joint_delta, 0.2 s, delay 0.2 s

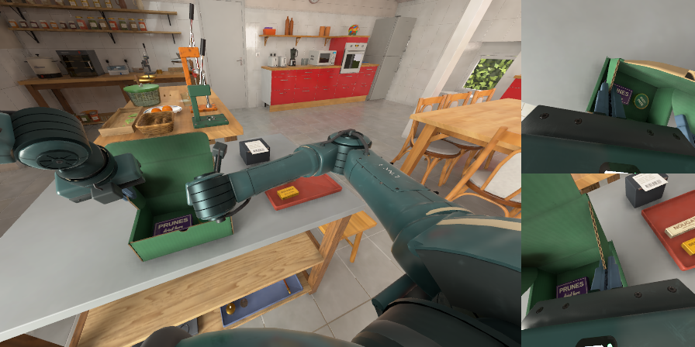R joints 85 28 -89 124 -147 104 102, 485 -86 138, 80 -14 -59, -21 -98 -4, 2. L joints 131 28 -125 110 90 -58 84, 508 109 171, 49 -1 -87, 6 -100 5, 2. Torso joints 324. Base. Head -26 36. Camera 108 -38 448, 73 -35 -59, -43 -90 0

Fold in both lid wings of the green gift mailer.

R563473286550337497650498 L470536483648203486711498 B500500500 E500500
